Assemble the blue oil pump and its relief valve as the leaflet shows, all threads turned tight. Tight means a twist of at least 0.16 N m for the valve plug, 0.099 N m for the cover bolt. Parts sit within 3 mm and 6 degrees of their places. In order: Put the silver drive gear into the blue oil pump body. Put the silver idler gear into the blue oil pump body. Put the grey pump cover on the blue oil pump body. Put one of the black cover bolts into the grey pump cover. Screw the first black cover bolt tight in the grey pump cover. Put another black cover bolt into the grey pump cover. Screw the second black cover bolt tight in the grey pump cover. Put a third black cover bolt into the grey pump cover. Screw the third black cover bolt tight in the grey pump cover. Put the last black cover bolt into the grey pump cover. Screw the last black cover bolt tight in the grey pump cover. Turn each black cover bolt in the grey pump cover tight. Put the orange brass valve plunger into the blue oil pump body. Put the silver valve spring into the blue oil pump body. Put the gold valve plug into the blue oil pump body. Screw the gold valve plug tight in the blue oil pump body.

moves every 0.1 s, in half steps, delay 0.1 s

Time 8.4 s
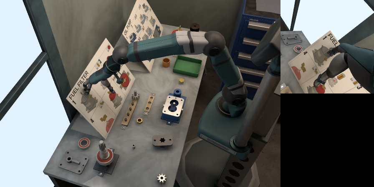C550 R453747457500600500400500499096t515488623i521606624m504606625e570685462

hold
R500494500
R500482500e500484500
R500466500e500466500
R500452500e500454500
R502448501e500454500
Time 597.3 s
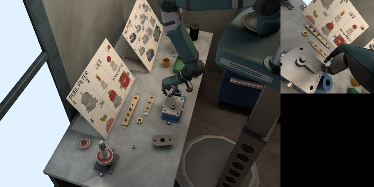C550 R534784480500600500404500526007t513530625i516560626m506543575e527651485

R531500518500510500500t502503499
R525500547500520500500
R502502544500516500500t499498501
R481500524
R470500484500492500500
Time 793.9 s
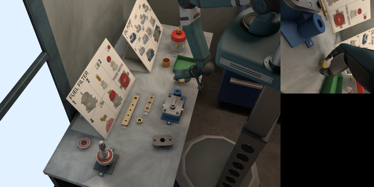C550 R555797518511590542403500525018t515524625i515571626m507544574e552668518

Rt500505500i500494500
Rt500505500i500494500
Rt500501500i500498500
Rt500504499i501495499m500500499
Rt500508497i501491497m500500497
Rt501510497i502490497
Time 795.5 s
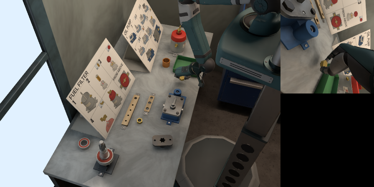C550 R555790516510590542403500523012t515528624i515565625m507544565e550663519

R476456416502468501500
R474472406500462500500
R474480406500462500500
R479488419500466500500
R485496438500472500500
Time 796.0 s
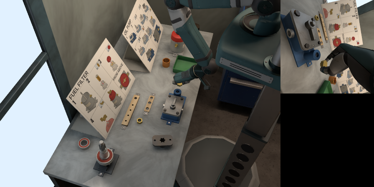C550 R548780493496590544400501491012t515528624i515565625m507545563e534657498

R489500460500482500500
R494500481
hold
hold
hold
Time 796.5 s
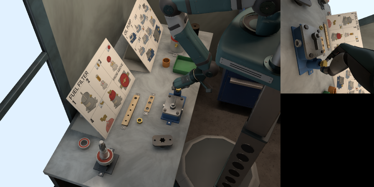C550 R547780488493590543401501483012t515528624i515565625m507545563e531658492

R501502498
R501508498
R501510498
R500510500500500500500
R500508500
hold
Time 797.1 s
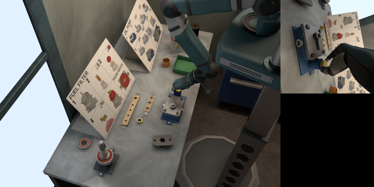C550 R547782488493590543402500483012t515529624i515566625m507545563e532660491

hold
R500500500
hold
hold
hold
R500500500
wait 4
Rt500505499i501495499
Rt500501500i500499500
Rt500498500i500502500
Rt500496500i500504500
hold
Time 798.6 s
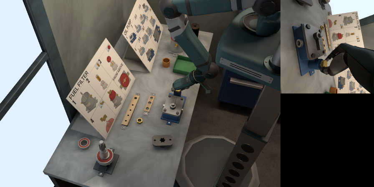C550 R547782488493590543402500483014t515527625i515568626m507545563e531660491

Ri500501500m500500501
Rm500499505
Rm499500506
Rm499500506
Rm500500503
R501500503497506501500m500500502
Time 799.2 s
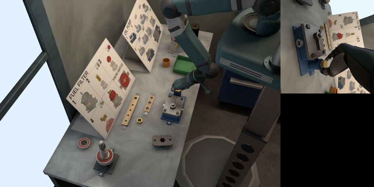C550 R547782488493590543402500483018t515524624i515570626m506545569e531660491

R502500505490514502500m500500502
R502502510484522501500m500500502
R503500511481528502500m500500502
R503500513480530503500m500500502
R505500512480530503500
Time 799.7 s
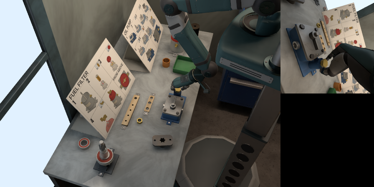C550 R547782489498594533400498499018t515524624i515571626m506544572e533658495

R504500513480530503500m500499501
R505500512480530503500
R503500513480532503500
R503500513482530504500
R504500513482530504500
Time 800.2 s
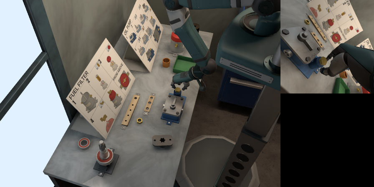C550 R548783491502598517403497524017t515524624i515570626m506543574e534656500

R505500512482532504500
R505500512482530504500
R503500511487524504500
R492500512492516503500
R473500518
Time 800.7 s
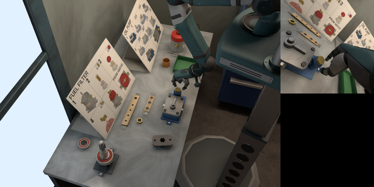C550 R549783494500600502413499549017t515524624i515570626m506543574e537655505

R470498509498498499500
R485498490500492500500
R499500475500490500500
R505500473500492500500t504500500
R501500476500492500500t506500500
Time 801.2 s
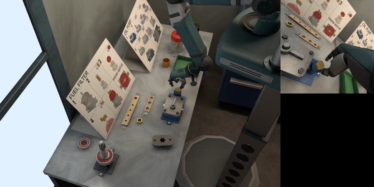C550 R545783493500600500412500547018t511523624i515570626m506543574e535653502

R495500479500492500500t506501500
R490500481500492500500t506503500
R485500485500492500500t505504500
R477500488500492500500
R471500487499492502500t503506499
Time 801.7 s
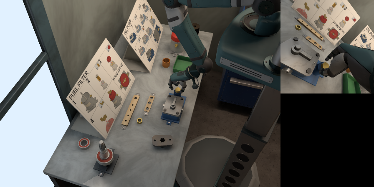C550 R544783488501600500409500540021t517520625i515570626m506543574e532652497

R493500478499492502500t501507499
R540500467500492500500
R559500472500498500500t497501500
R536500500500506500500t497498500
R506500523500510500500
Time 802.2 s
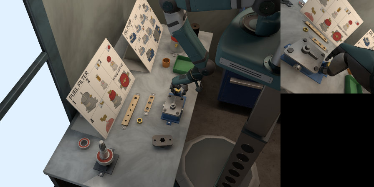C550 R549783482500600500407500537015t517526624i515570626m506543574e532656494

R495500527500510500500
R501500525500510500500
R509500522500510500500
R514500521500510500500i499496499
R519500516500508500500
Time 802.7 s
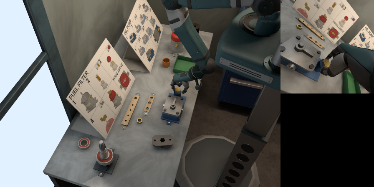C550 R548783488500600500410500544019t516524624i515574626m506543574e534655500

R524500515500510500500i500494499
R531500514500512500500i501493499
R528500510500510500500i501492499
R517500506i501493499
Ri500501500
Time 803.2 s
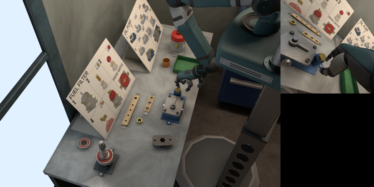C550 R554783491499600500414500551016t515524624i515568625m506543574e538657505

hold
hold
Ri500502500
R494500503
R463500519
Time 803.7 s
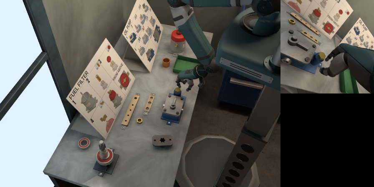C550 R554783492500600500415500552017t515524624i515569625m506543574e538657506

R434500531500496500500
R448500514500492500500
R481500485498490499500
R503500472498492499500
R505500473500492500500
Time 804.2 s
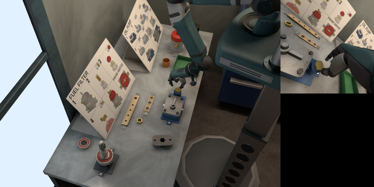C550 R545783494500600500412500548017t512524624i515570625m506543574e535652504

R498500478500492500500t505501500
R492500480500492500500t506501500
R486500484499492502500t506503500
R482500486499492502500t505504500
R475500487500492500500t504505500
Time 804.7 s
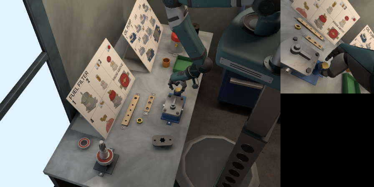C550 R544783488500600500409500542021t515520624i515570625m506543574e533653498

R476500485500492500500t502506500
R516500472500492500500t500507499
R557500464t498504499
R553500485500502500500t497499500
R519500515499510502500
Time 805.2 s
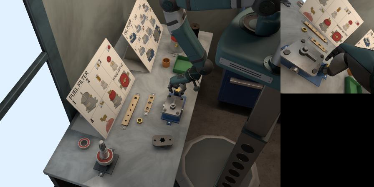C550 R548783482501600500407501536015t517527624i515570625m506543574e531656493

R497500528500512500500
R498500526500510500500
R506500523500508500500i498498500
R511500522500510500500
R516500517500510500500i499495500
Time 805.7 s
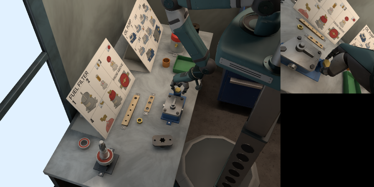C550 R548783488500600500410500543019t516524625i515574626m506543574e534655500

R519500515500510500500i500493500
R527500514501510498500i500492499
R525500517501510498500i501492499
R486502527i501492499
R444502534500500500500i501497499
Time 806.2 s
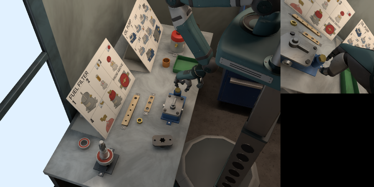C550 R553783492500600500414500551016t516524625i515568625m506543574e537656506

R449500516500494500500i500502500
R481498488500492500500
R503500472500492500500i500503501
R505500473500492500500i500502500
R498500478500492500500t505501500i500501500
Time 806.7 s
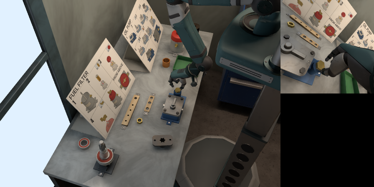C550 R546783492500600500411500546018t511523624i515569626m506543574e534653501

R492500480500492500500
R486500484500492500500t506503500
R482500486500494500500t505504499
R473500486499492502500t504505499
R476500485500492500500t502506499
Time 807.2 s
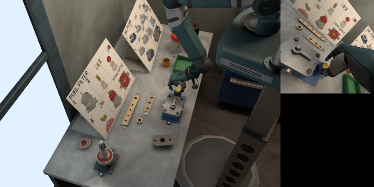C550 R543783487500600500408500540021t517520625i515570625m506543574e532653496

R516498472500492500500t500506499
R559498465t499505499
R551500484500502500500t498500500
R518500514500508500500t497498501
R497502528500510500500
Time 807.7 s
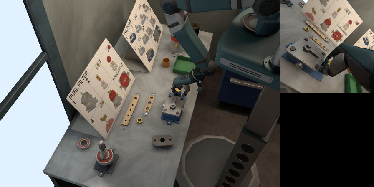C550 R549783483500600500407500537015t517526624i515570625m506543574e532656495

R497502528500510500500
R505500525500510500500
R511500522500510500500
R516500517500510500500i499495499
R520500513500510500500
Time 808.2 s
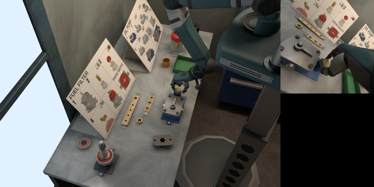C550 R549783489500600500411500545019t515524625i515574626m506543574e535656501

R528500512500510500500i500493499
R526500516500512500500i500493499
R485500528i501492499
R443500536501500498500
R449500516501494498500i500501500
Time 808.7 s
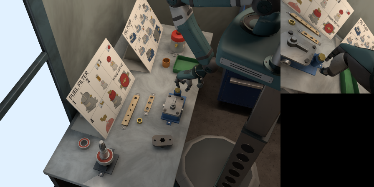C550 R549783494499600500414499552016t515524625i515567625m506543574e537654505

R482500486500490500500i500503501
R503500472500490500500
R505500473500492500500t504499500i500502500
R498500478500494500500
R492500480500492500500t506502500
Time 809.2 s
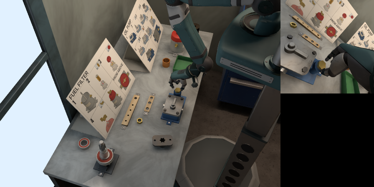C550 R546783491500600500411500545019t512522625i515569625m506543574e534653500

R486500484500492500500t506503499
R482500486500492500500t505504499
R473500486499492502500t504505499
R477498484499492502500t502506499
R516498472500492500500t500507499
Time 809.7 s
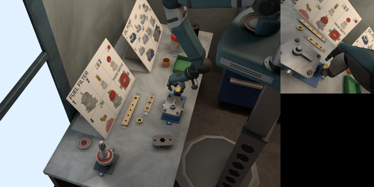C550 R542783487500600500408500539021t518520625i515570625m506543574e532653496

R558500467t498504500
R550500485500502500500t497499500
R518500514499510502500
R498500526500512500500t498498500
R498502526500510500500
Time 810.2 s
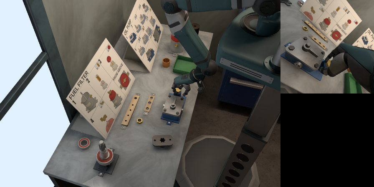C550 R548783484500600500408500539017t516525624i516571625m506543574e532656496

R505502525500508500500
R511500522500510500500i499497500
R516500517500510500500i499495500
R519500515501510498500i499494499
R528500515501510498500i500493499
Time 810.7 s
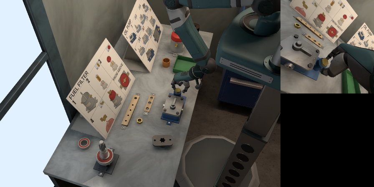C550 R549783489499600500411499546019t515524624i514574626m506543574e535656502

R531500514500512500500i501492499
R523500507i501492499
R509500505i500497499
Ri500502500
hold
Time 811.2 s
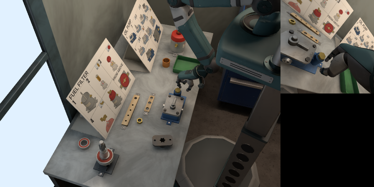C550 R554783492500600500414499552015t515524624i515566625m506543574e538658506

Ri500503501
hold
Ri500501500
hold
R502500501
hold
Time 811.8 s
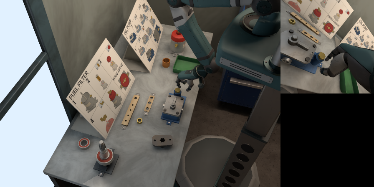C550 R554783492500600501414499552017t515524624i515570625m506543574e538658506

hold
R500500500498500499500
R479500510
R444500530500498500500
R437500526500494500500
R465498498500492500500
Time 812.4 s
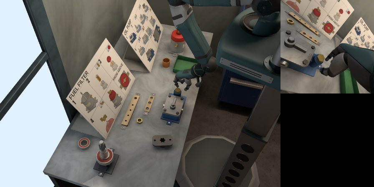C550 R550783494500600500414500552017t515524624i515570625m506543574e537655506

R494498477500490500500
R506500471500492500500
R501500476500492500500t504500501
R495500479500492500500t505501501
R489500483500492500500t506502501
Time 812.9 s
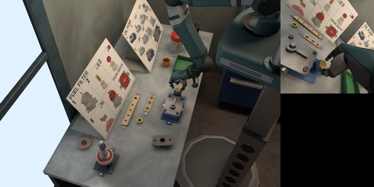C550 R546783490500600500410500544020t512522624i515570625m506543574e534653500

R485500485499494502500
R478500486499492502500t505505499
R471500487500490500500
R493500478500490500500t502506499
R543500466t499506499
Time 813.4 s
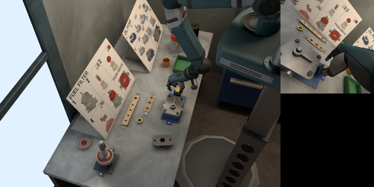C550 R541783486500600500407500537019t519522625i515570625m506543574e531652494

R561498473t497502500
R535498502500506500500t497499500
R504500522500510500500t498498500
R495502527500510500500
R500502527500510500500t499499500
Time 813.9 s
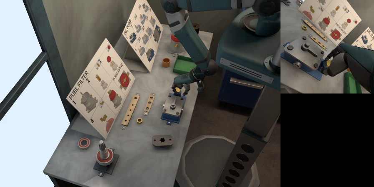C550 R548783485500600500408500540017t516525624i516571626m506543574e533656497

R508500524500510500500
R514500521500510500500i499496499
R519500515500510500500i499494499
R525500513500510500500i499493499
R531500514500512500500i500492499
